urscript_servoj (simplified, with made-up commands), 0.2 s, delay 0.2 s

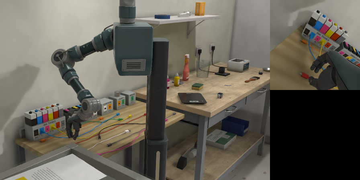R joints 68 12 -135 115 -144 100 -1, 318 -60 51, 10 3 -99, 64 -77 4, 16, tips 15 31 124, 24 62 125, 7 62 125, -10 40 66, -21 39 60. Torso joints 900. Base. Camera 174 1429 746, -11 -95 -29, -99 11 2
servoj([1.1808, 0.2120, -2.3647, 2.0059, -2.5208, 1.7384, -0.0224])
rq_move(212)
set_thumb([0.015, 0.031, 0.124])
set_index([0.024, 0.062, 0.125])
set_middle([0.007, 0.062, 0.125])
set_ring([-0.010, 0.040, 0.066])
set_little([-0.021, 0.039, 0.060])
set_torso([0.900])
set_base([0.000, 0.000, 0.0000])

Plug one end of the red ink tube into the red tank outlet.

servoj([1.1495, 0.2225, -2.3758, 1.9794, -2.5869, 1.7172, -0.0727])
rq_move(211)
set_thumb([0.016, 0.030, 0.125])
set_middle([0.006, 0.063, 0.125])
set_torso([0.902])
set_base([0.000, 0.000, 0.0002])
